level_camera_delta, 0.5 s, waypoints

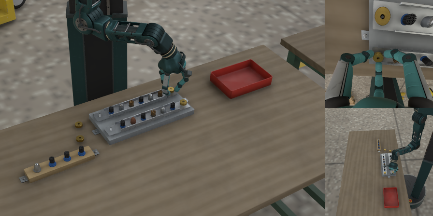R 74 1186 1593, 0 100 0, -99 0 -12, 28, tips 0 -23 152, 19 11 151, -19 11 152. Base. Camera 1229, 2 63 78, 100 -4 0

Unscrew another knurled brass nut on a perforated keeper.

R502500501500527500493t500502500i495497501m501499500
